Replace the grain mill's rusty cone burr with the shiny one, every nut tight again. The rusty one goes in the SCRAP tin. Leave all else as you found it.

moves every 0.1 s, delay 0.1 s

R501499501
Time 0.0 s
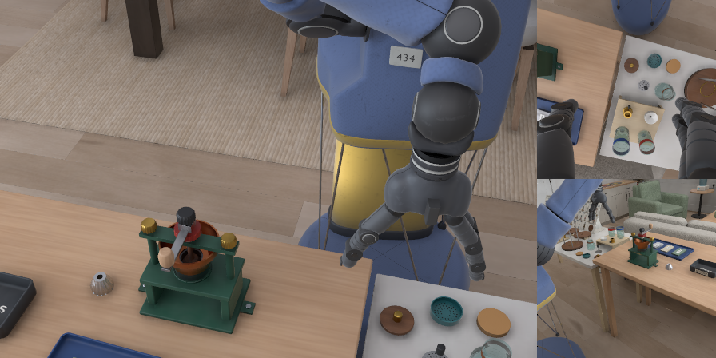C542 R551679402500600500600500494152t500408677i515590678m485590678e468567471

R501496501
R501489501e500492499
R501481501e500484499
R502474501e500480499
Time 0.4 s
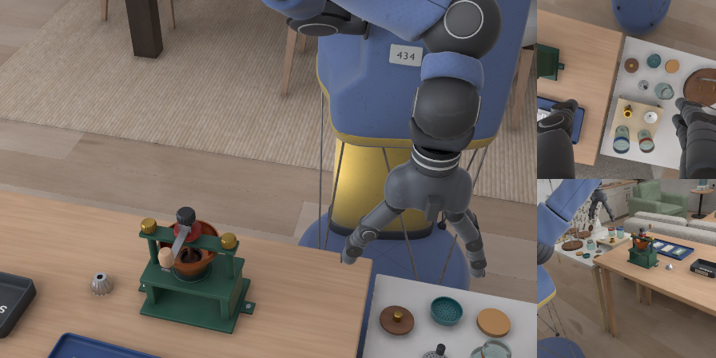C542 R551675402500600500600500494152t500408677i515590678m485590678e468563471

R502475501e500481499
R501478501e499481499
R500479501e499482498
R501483501e499483497
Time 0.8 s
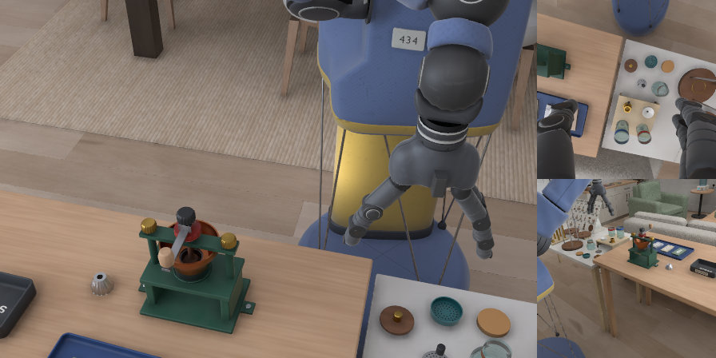C542 R551666402500600500600500494152t500408677i515590678m485590678e468556471

R501490501e499489496
hold
hold
R501499501
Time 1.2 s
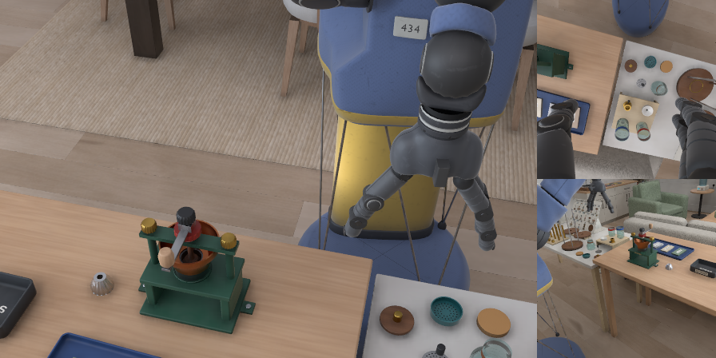C542 R551663402500600500600500494152t500408677i515590678m485590678e468551471

hold
hold
B500500493
B500500479
B500500462
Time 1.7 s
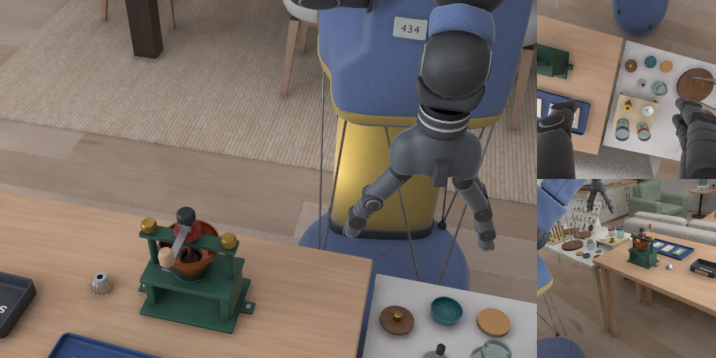C542 R550663403500600500600500494152t500408677i515590678m485590678e467551471

B500500449
B500500439
B500500434
B500500434
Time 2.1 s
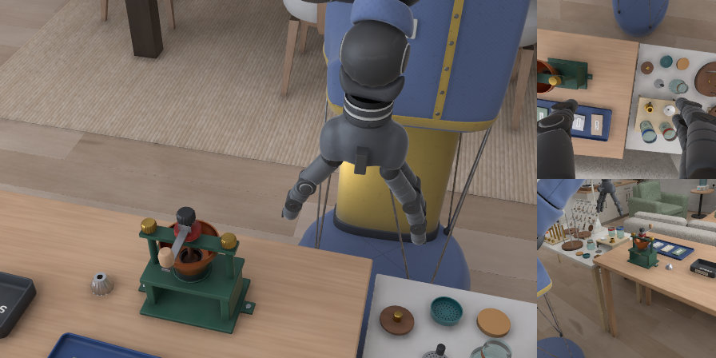C542 R521663411500600500597500477152t500408677i515590678m485590678e448551497

B500500440
B500500450
B500500465
B500500482
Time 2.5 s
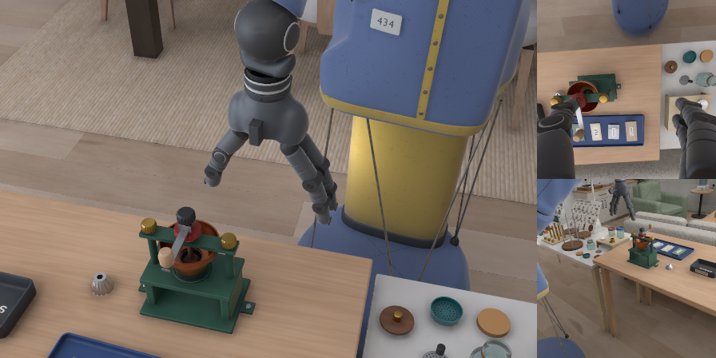C542 R494663424500600500592500461152t500408677i515590678m485590678e438551518

hold
hold
hold
hold
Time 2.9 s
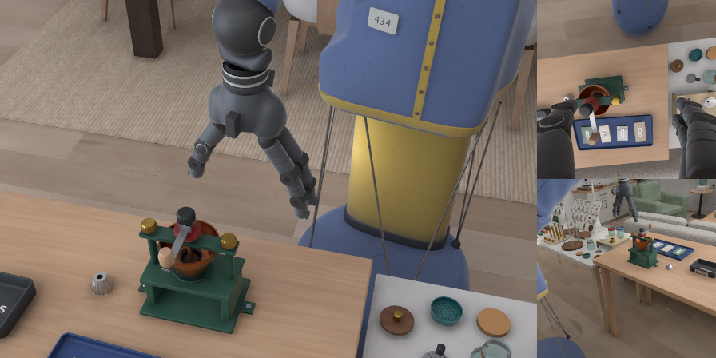C542 R492663425500600500591500459152t500408677i515590678m485590678e438551519

R501490501t500506500i500494500m500494500
R500483501500501500500t500512500i500488500m500488500
R497485501500507500500t500511500i500489500m500489500
R493492501500514500500t500510499i500490499m500490499
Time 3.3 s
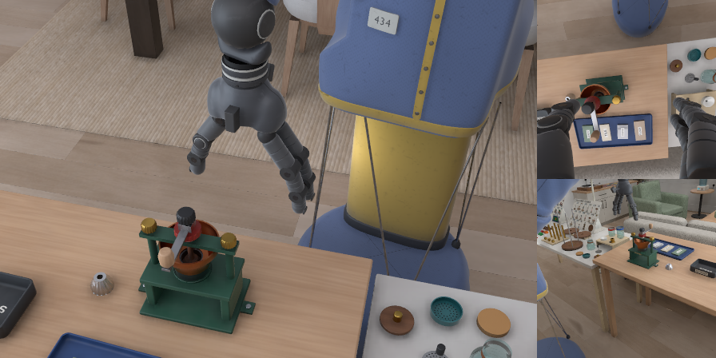C542 R491660425500600500591500459147t500414677i515584679m485584679e438550520

R489498501500519500500t500507499i500489499m500489499
R487500502500521500500t500506500i500489500m500489500e492506503
R487500502500522501500t500506500i500488500m500488500
R488500502500522501500t500507500i500487500m500487500
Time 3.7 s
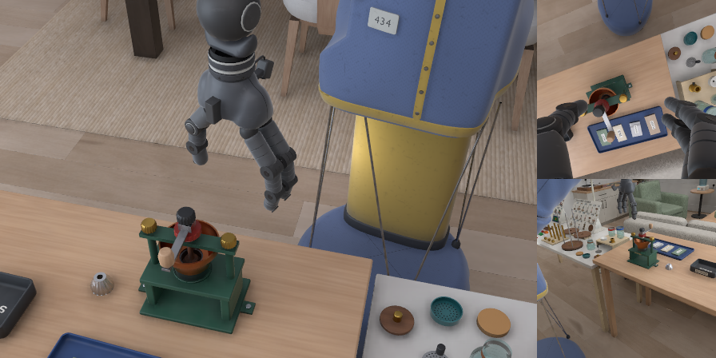C542 R486658426501600500578499437122t500425676i515570678m485570678e435551522

R488501502500522500500t500508500i500488500m500488500
R487501502500522500500t500508500i500488500m500488500e492506504
R486501502500522500500t500508500i500488500m500488500e500496506
R487501502500522500500t500509500i500488500m500488500e501494507
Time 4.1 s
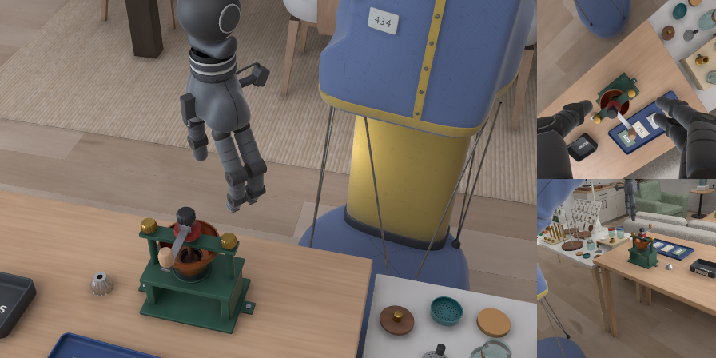C542 R479659426500600500549500413097t500435677i515554678m485554678e432553525

R488500503500522501500t500509500i500488500m500488500e496501505
R487501503500522501500t500510500i500488500m500488500e492507503
R487502502500522500500t500510500i500488500m500488500e490509502
R487502502500521500500t500511500i500488500m500488500e490509502
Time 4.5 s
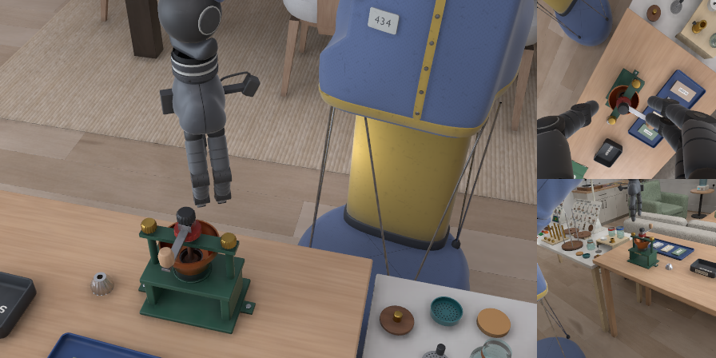C542 R473660427500600500517500401072t500446677i515540678m485540678e429554527

R490503502500517500500t500512500i500488500m500488500e492509501
R494507501500511500500t500512500i500495500m500495500
R498511501500505501500t500512500i500495500m500495500
R501513501t500512500i500497500m500497500
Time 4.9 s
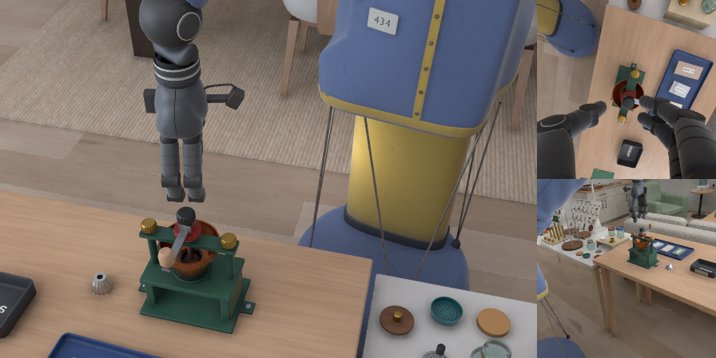C542 R469663428500600500495500400047t500460677i515529678m485529678e426557527

R502508500500500500500t500505500i500499500m500499500
Rt500508498i500492498m500492498
R501498501t500503500i500499500m500499500
Rt500508498i500495499m500495499
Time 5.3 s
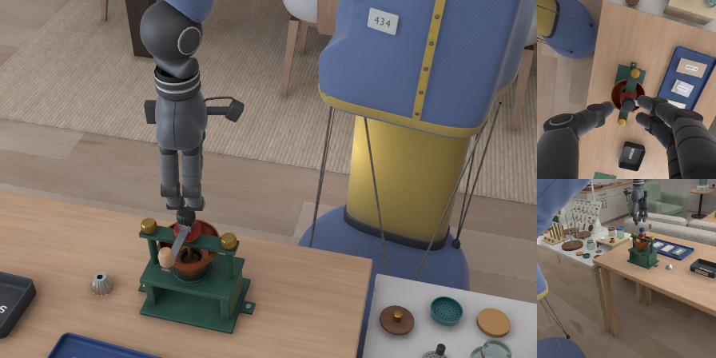C542 R469666427500600500494500400035t500468676i515526678m485526678e426558526

Rt500517495i500489497m500489497
Rt500501500i500499500m500499500
Rt500497502i500505501m500505501
Ri500508502m500508502
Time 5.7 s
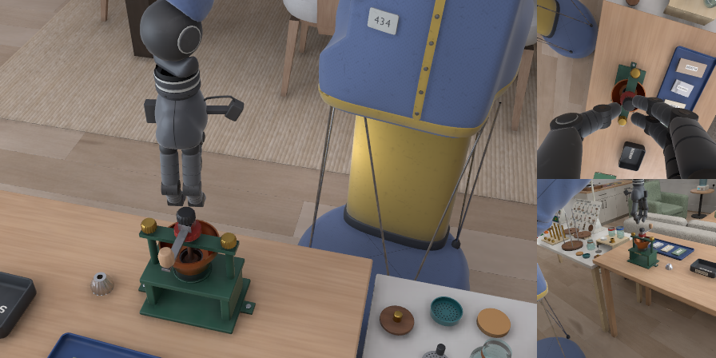C542 R469666428500600500494500400017t500479674i515519676m485519676e425558527

R502498501
R502497502
Rt500499500
hold
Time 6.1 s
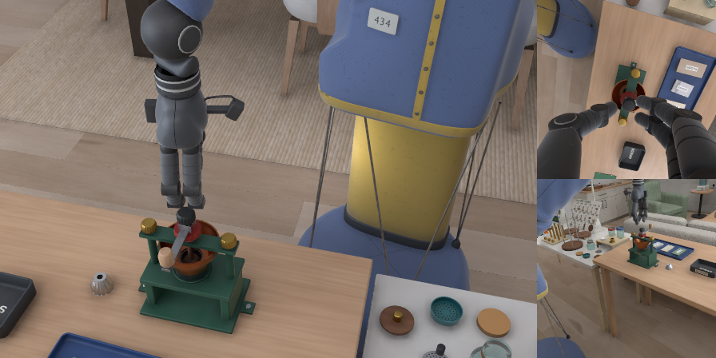C542 R469666428500600500494500400029t500474677i515525678m485525678e425558527

R502499500
hold
hold
hold
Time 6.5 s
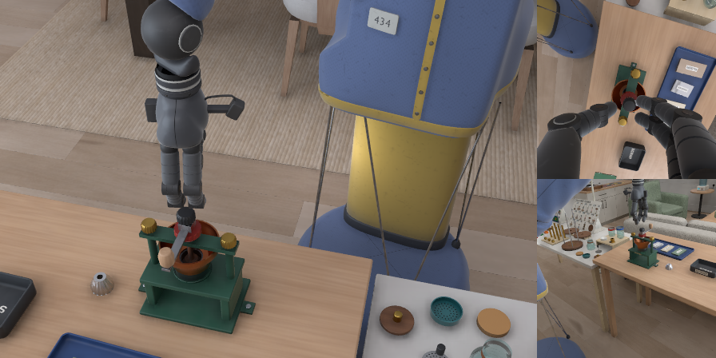C542 R469666428500600500494500400030t500473676i515525678m485525678e425558527

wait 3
R497507500500510500500
R494516499500519500500e492513495
R494519498500517500500
R497517499500510500500
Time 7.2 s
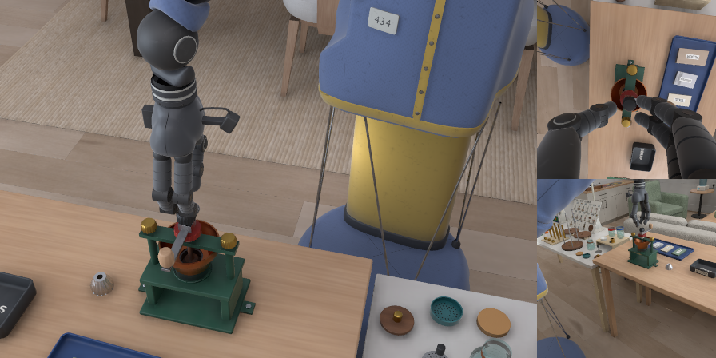C542 R467672427500600500475500403030t500473676i515525678m485525678e423562525

R500516500500505501500
R501515501t500504500i500497500m500497500
R502508500t500505500i500496500m500496500
hold
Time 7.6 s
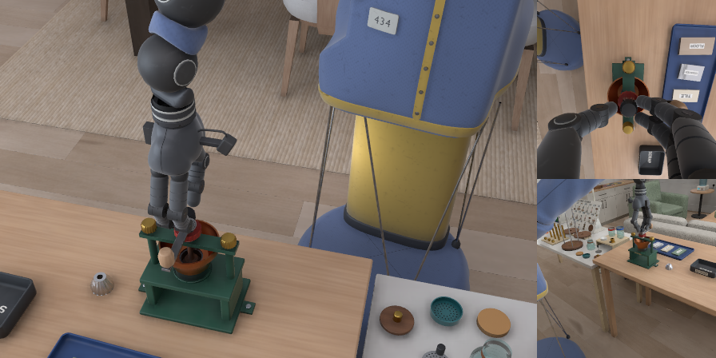C542 R466678427500600501471500404027t500475676i515524678m485524678e422565523

Rt500504500i500496500m500496500
Rt500502500i500499500m500499500
R501499501t500506498i500496499m500496499
Rt500510496i500493497m500492497
Rt500511496i500492497m500491497
Rt500507497i500494498m500493498
Rt500507498
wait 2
R501498501500488500500
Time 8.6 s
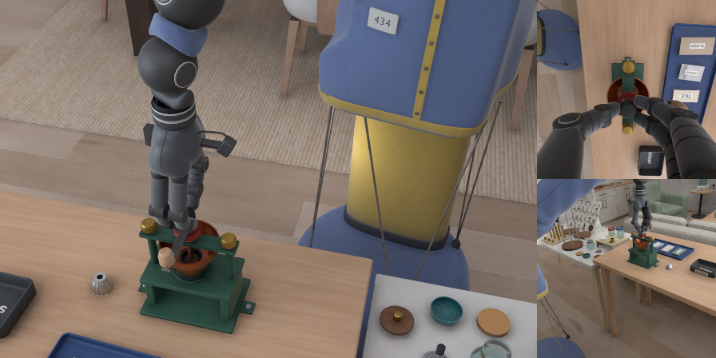C542 R466678427500600500471500404020t500479676i515521677m485522678e422566523

R501498500500475500500e502496501
R500499500500464500500
R500498500500457500500t500509497i500494499m500492498e505492502
R500499500500453500500t500510496i500493498
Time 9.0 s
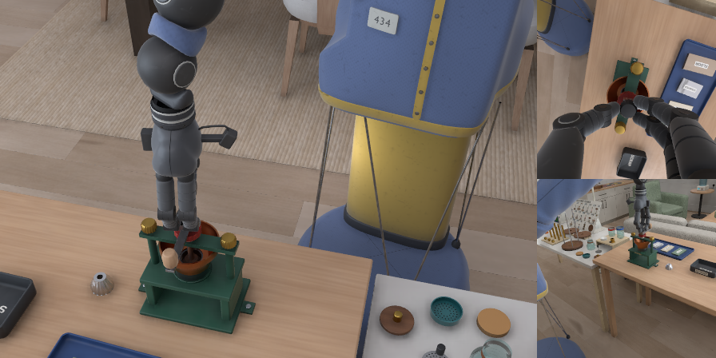C542 R466678427500600500512500401020t500479676i515521677m485521678e423563524

R500499500500452500500t500511496i500492498m500491497e507490501
R500498500500452500500
R501498499500452500500e507490501
R501499499500452500500
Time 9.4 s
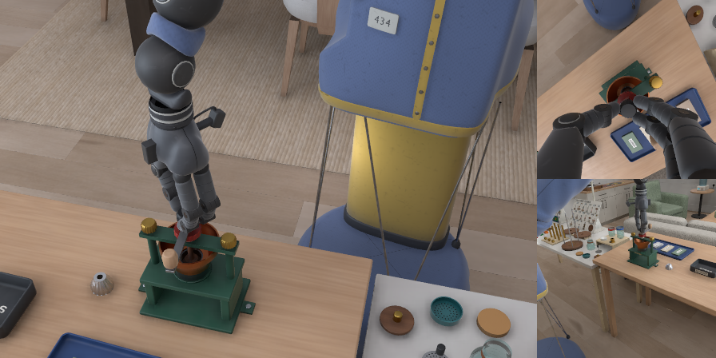C542 R465678427500600500568500427019t500479676i515520678m485521678e426559525

R501499499500451500500e509490500
R501498499500450500500
R502498499500450500500e511489500
R502499499499450500500e512488500
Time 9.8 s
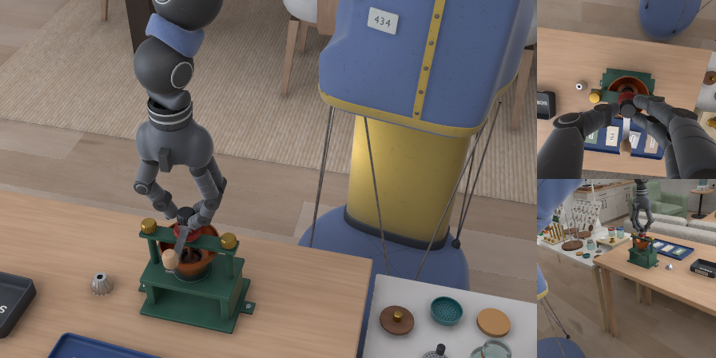C542 R465678426500600500600500491019t500479676i515520678m485521678e430554525

R502499499499450500500
R503498499500450500500e512489498
R503499499500450500500
R503499499500450500500e513488498
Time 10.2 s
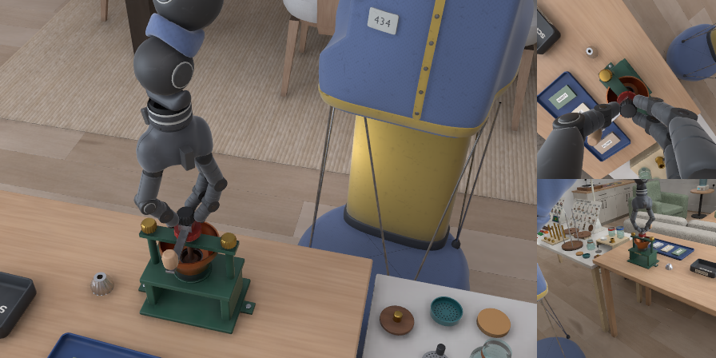C542 R465678426500600500573500569019t500479676i515520678m485521678e437547525

R503498500500450500500
R504499500500450500500e515488499
R504499501499450499500e515489500
R503498501499451500500e513490499
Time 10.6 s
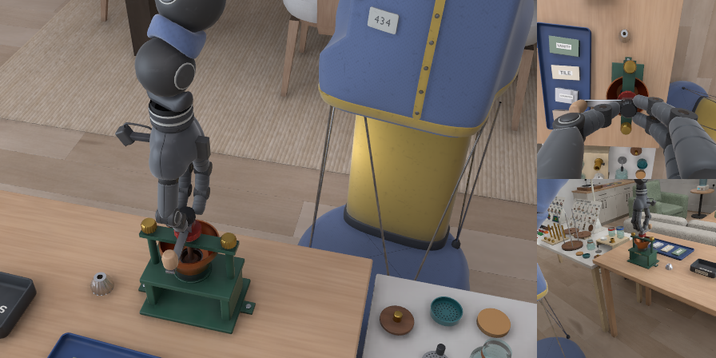C542 R466678425500600500506500600019t500479676i515520678m485521678e445541525

R503499501500451500500e507495498
R503499502500451500500e501500498
R503498502500452500500e498502500
R503499502500453500500e498502499
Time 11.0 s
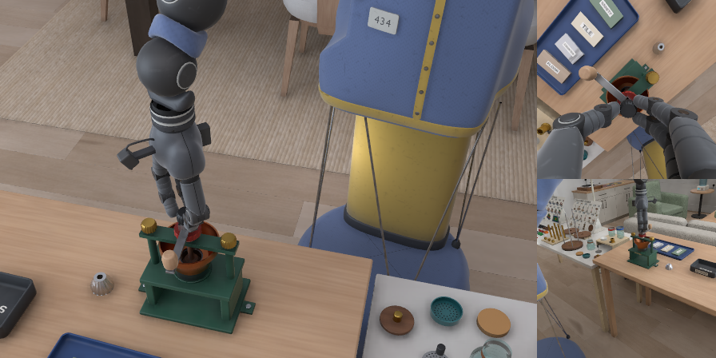C542 R466678426500600500445500583019t500479676i515520678m485521678e447539525

R503499502500453500500e498502499
R502498502500452499500e497502500
R502499503500452499500e497503500
R502499503500453500500e496503500
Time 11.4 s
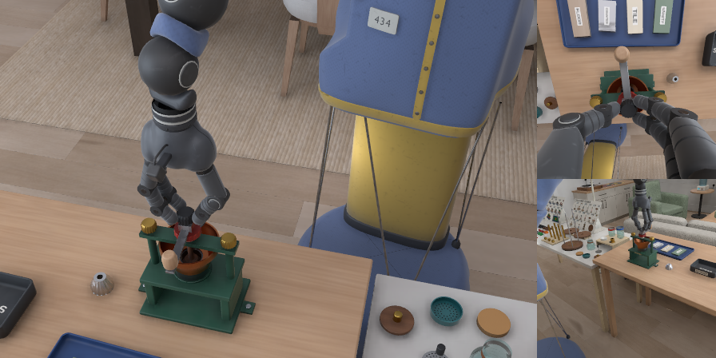C542 R467678426500600500402500518019t500479676i515520678m485521678e447539525

R502498502500459500500e490508499
R501499502500469500500e483514499
R501499502500482500500
Rt500509497i500493498m500493498e493507498
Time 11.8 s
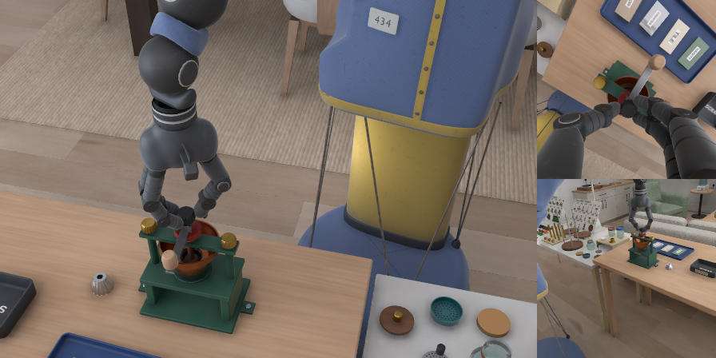C542 R467678426500600500407500464019t500479676i515520678m485521678e443542526

Rt500510496i500493497m500492497
Ri500492497m500491497
Rt500509497i500493498m500493498
Rt500503499i500497499m500497499e495505498
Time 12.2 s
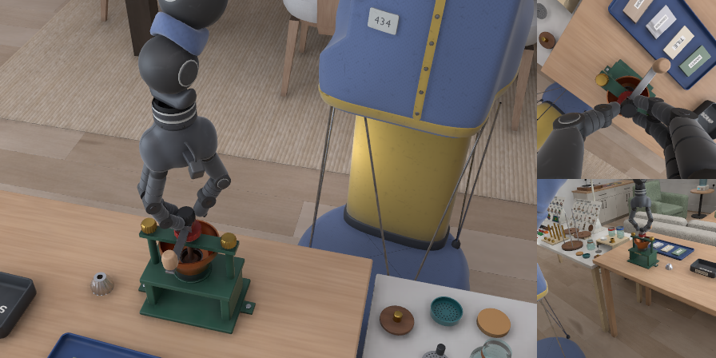C542 R467678426500600500408500462019t500479676i515520678m485521678e442542526

Rt500499500i500501500m500501500e491509498
R501499501500501500500t500498500i500502500m500502500e489511498
R501499501500503500500t500497500i500503500m500503500e488512498
R502499500500511500500t500497500i500503500m500503500e484516497
